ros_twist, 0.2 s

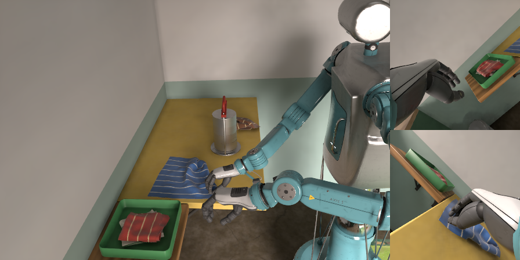R 581 77 18, 46 11 -88, 86 20 47, 0, tips 15 40 124, 21 56 126, 4 55 125. L 520 447 237, 40 -3 -92, -91 7 -40, 20, tips 15 -29 124, 21 -64 125, 4 -65 125. Base. Camera 438 1082 865, 16 -86 -48, -99 -14 -8

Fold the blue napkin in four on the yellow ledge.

right_twist: {linear: {x: -0.062, y: -0.012, z: 0.000}, angular: {x: 0.01, y: -0.01, z: 0.18}}
right_gripper: {position: 0.003}
right_thumb: {thumb_x: 0.000, thumb_y: 0.000, thumb_z: 0.000}
right_index: {index_x: 0.000, index_y: 0.000, index_z: 0.000}
right_middle: {middle_x: 0.000, middle_y: 0.000, middle_z: 0.000}
left_twist: {linear: {x: 0.031, y: -0.068, z: -0.020}, angular: {x: 0.00, y: 0.00, z: -0.09}}
left_gripper: {position: 0.015}
left_thumb: {thumb_x: 0.004, thumb_y: -0.031, thumb_z: -0.005}
left_index: {index_x: 0.000, index_y: 0.015, index_z: 0.000}
left_middle: {middle_x: 0.000, middle_y: 0.005, middle_z: 0.000}
cmd_vel: {linear: {x: 0.000, y: 0.000}, angular: {z: 0.00}}
